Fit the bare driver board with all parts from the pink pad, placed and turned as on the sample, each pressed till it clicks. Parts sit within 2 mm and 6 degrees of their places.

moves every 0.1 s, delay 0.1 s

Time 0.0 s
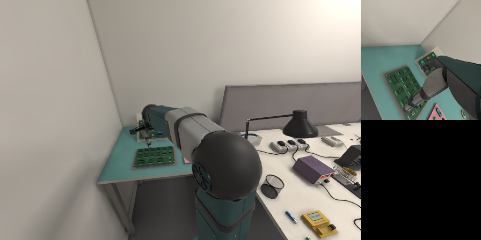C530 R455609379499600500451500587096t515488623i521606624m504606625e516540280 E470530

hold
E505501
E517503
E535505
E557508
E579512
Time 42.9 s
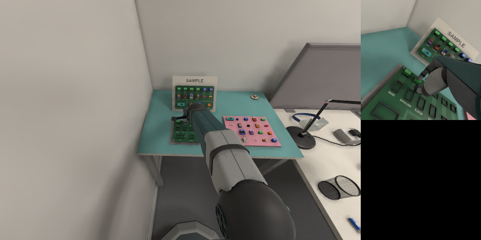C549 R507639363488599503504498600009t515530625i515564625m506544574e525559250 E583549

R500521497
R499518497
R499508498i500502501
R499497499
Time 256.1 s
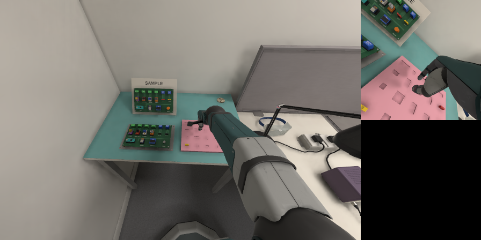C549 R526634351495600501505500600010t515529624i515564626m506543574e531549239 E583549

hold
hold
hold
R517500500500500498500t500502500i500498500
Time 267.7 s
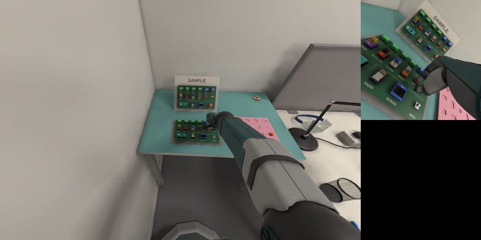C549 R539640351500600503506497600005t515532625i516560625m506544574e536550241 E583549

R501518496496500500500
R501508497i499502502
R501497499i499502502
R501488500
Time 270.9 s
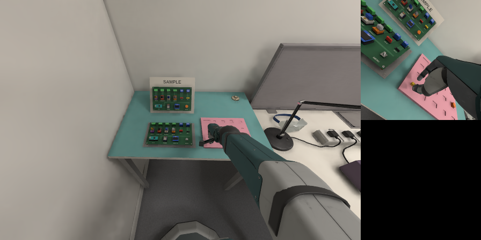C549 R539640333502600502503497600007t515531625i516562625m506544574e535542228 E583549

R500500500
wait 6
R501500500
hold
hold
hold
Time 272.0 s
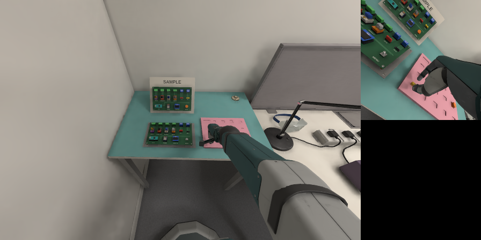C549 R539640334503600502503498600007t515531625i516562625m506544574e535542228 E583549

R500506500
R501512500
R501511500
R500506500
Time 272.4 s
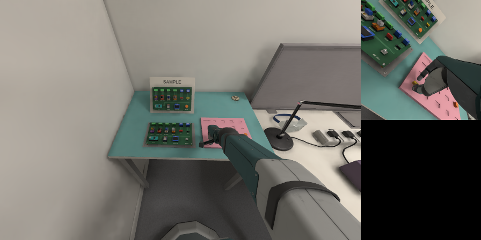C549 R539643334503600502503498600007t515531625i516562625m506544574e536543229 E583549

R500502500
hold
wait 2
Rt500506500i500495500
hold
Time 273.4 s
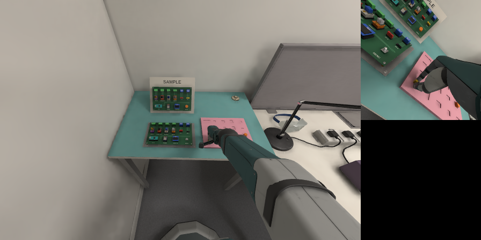C549 R539644334503600502503498600000t515538625i516556626m506544574e536543230 E583549

Rt501505498i501494498m500500499
Rt501507497i501493497m500500497
R500499500t501509497i501492497
R500496500i501493498m500500497
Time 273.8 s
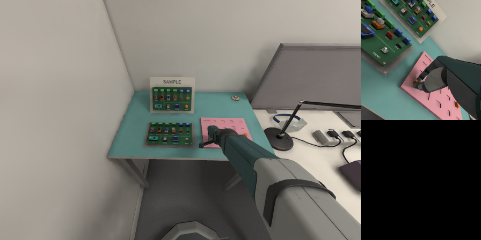C549 R539644334503600502503498600000t515539625i516555626m506544573e536543230 E583549

R500490500m500500497
R500484500m500500497
R500480507501500500500
R499479520m500500497
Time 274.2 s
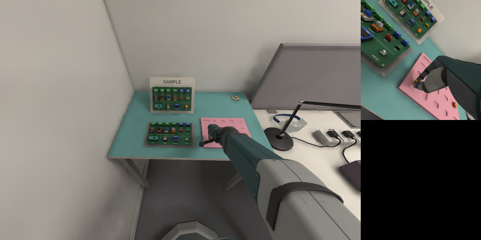C549 R539640334503600502503498600000t515539624i516555626m506544569e536542229 E583549

R498484533501500500500
R498492543502500501500
R498499538t501508498m500501498
R499501524
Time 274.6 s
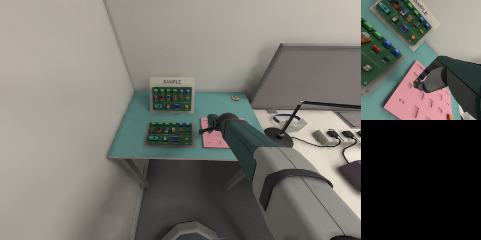C549 R539634346502600504504496600000t515539625i516555626m507544566e536546235 E583549

R500500510
R500499503
hold
hold
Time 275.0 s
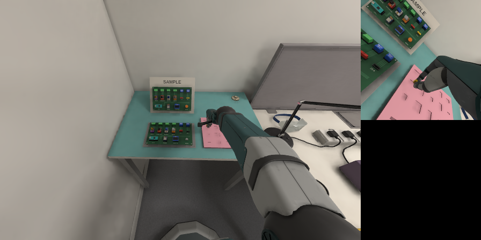C549 R539634353502600505504495600000t515539625i516555626m507545565e536550240 E583549

hold
B496500499
B484500499
B468500500
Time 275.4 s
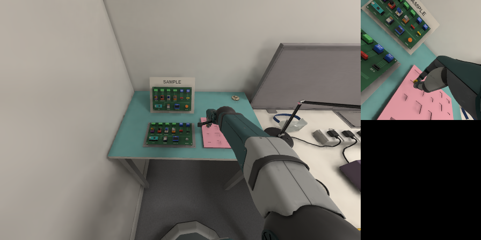C549 R538634353502600505504495600000t515539625i516555626m507545565e536549240 E583549

B454500501
B449500501
B452500500
B463500500
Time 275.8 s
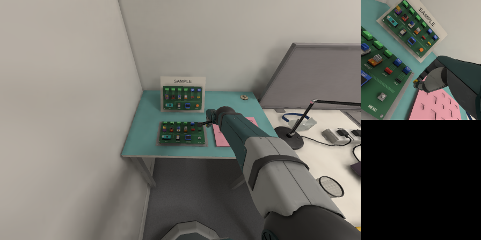C549 R539634353502600505504495600000t515539625i516555626m507545565e539549240 E583549

B479500500
hold
hold
hold
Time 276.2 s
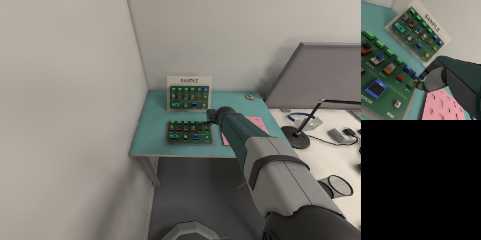C549 R539634353502600505504495600000t515539625i516555626m507545565e536549240 E583549

hold
R500504498501500500500
R500508497502500500500
R500510498
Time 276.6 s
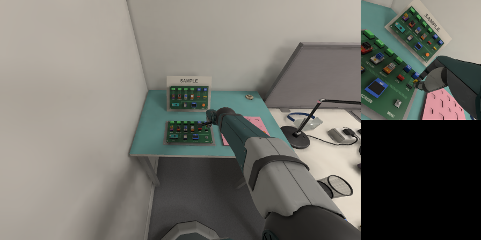C549 R539635352502600506504494600000t515539625i516555626m507545565e536549240 E583549

R500509500
R500507500
R500503500
hold
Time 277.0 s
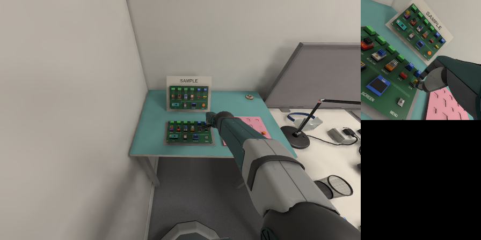C549 R538639352502600507504493600000t515539625i516555626m507545565e536550240 E583549

R500500500
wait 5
R499500500
hold
hold
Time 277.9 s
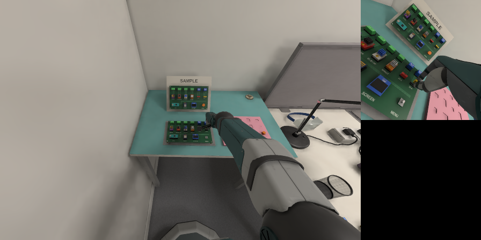C549 R538639352502600507504493600000t515539625i516555626m507545565e536550240 E583549

hold
R500503500500501501500
R499506500500502502500
R499507500
R500505500
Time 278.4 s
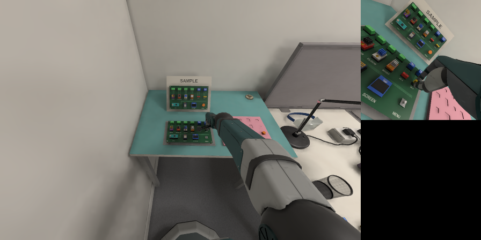C549 R538640353500600507505493600000t515539625i516555626m507545565e536550241 E583549

hold
hold
hold
hold
Rt501505498i501494498
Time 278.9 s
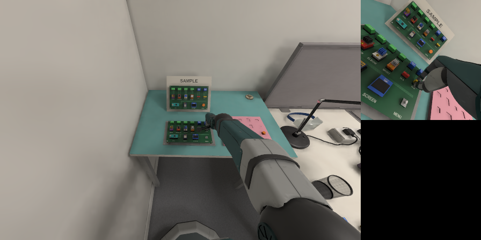C549 R538641353500600507506493600000t515539625i516555626m507545565e536551241 E583549

Rt500502499i500498499
Rt500499500i500501500
Rt500497500i500504500
Rt500495500i499505500
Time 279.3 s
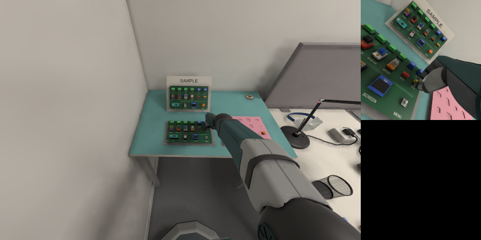C549 R538641353500600507506493600000t515538625i516556626m507545565e536551241 E583549

Rt500494500i499506500m500500502
R500500500t500496500i499503500m500499506
Ri500501500m500499505
R500499500m500501504
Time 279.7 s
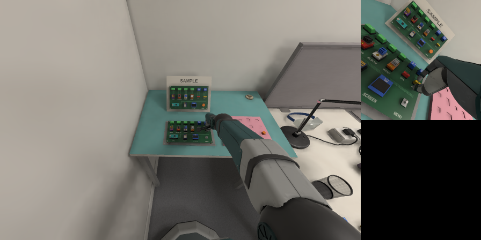C549 R538641353500600507505493600006t515532625i515561626m507544569e536551241 E583549

R500493500m500500502
R500488499m500500502
R499489494496499499500
R499494490493498499500t500501500m500500502
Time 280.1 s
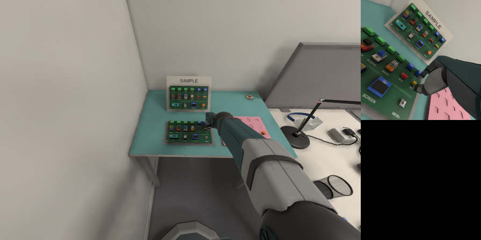C549 R538638352500600506505494600006t515532625i515561626m507544572e536550240 E583549

R499498492
R500500497498499500500
Rm500499501
hold
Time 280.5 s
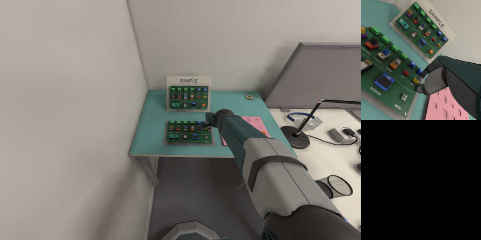C549 R538638350501600500503500600005t515533625i515561626m507544573e536549240 E583549

R500500499500500500500
hold
hold
hold
R500503500
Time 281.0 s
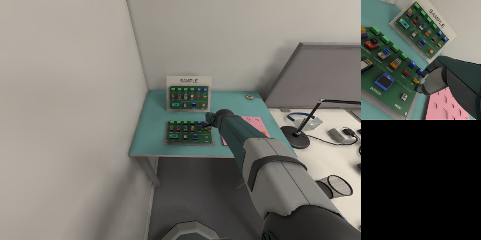C549 R538638349501600500503500600005t515533625i516561626m507543574e536549240 E583549

R500506499
R500512498
R500516497
R501519497
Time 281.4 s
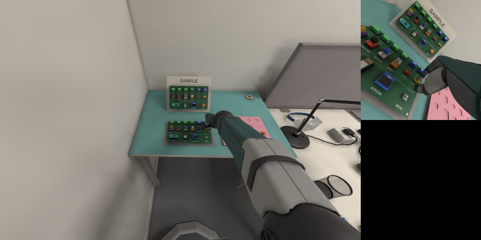C549 R538639350501600502503498600004t515533625i516560625m507543574e536550240 E583549

R501520497
R501520496
R501519496i499503501
R501509498
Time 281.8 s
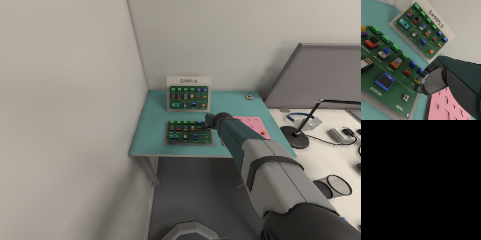C549 R537640350501600504504496600004t515533625i516560625m507543574e536550241 E583549

R501497499
R501488500i499503501
R501482500
R501486500i500499500
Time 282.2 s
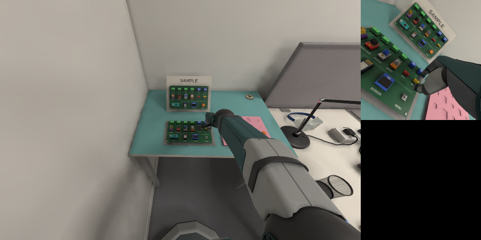C549 R537636349501600501503499600005t515533625i515562626m507543574e535549239 E583549

hold
hold
hold
hold
hold
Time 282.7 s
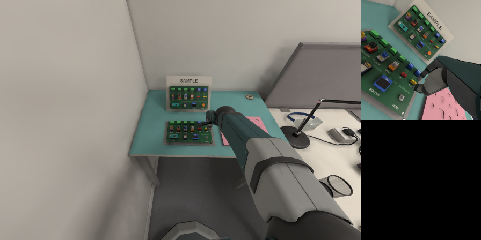C549 R538634349501600500503500600005t515533625i515561626m507543574e535548238 E583549

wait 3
R500506499
R500511499
R500510500
R500506500
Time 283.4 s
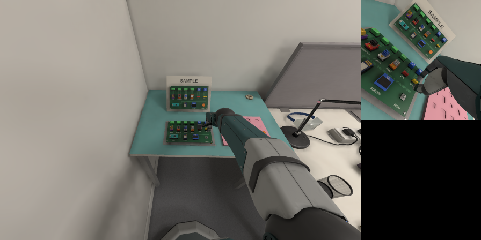C549 R538637349501600500503500600005t515533625i515561626m507543574e535549239 E583549

R500505499
R500507499
R500514499
R500520497
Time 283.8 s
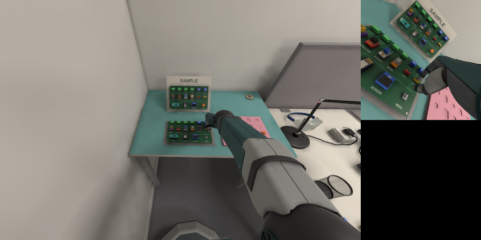C549 R538639349501600501503499600004t515533625i516560625m507543574e536550240 E583549

R500523496
R501525496i499503501
R501526496
R501523495i499504502
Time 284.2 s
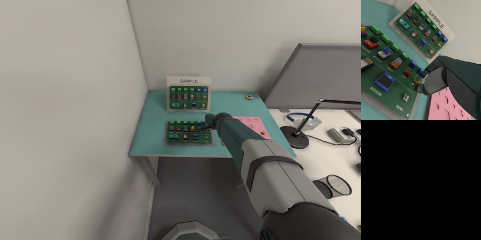C549 R538640351501600504504495600003t515533625i516558624m507543574e536550241 E583549

R501511497i499505502
R501497499i499506502
R501488500
R501481501
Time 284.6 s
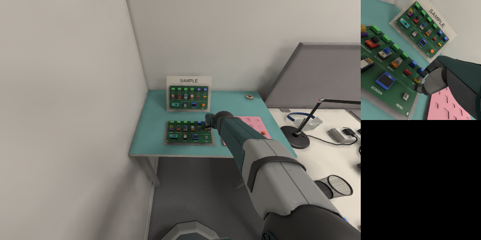C549 R537638349501600501503499600005t515533625i515562626m507543574e535549239 E583549

R501485500i500499500
Ri500498499
R500499500i500498499
hold
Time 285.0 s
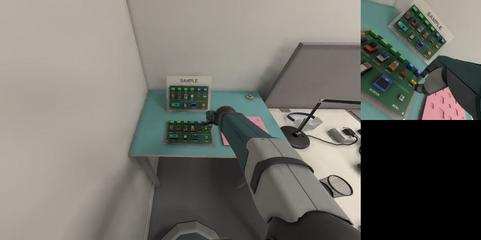C549 R538634349501600500503500600005t515533625i515562626m507543574e535548238 E583549

hold
B507500500
B519500500
B532500500
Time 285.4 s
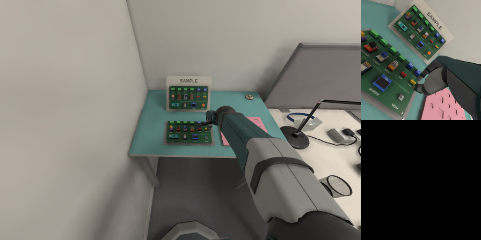C549 R538634349502600500503500600005t515533625i515561625m507543574e535548238 E583549

B544500500
B553500500
B560500500
B564500500
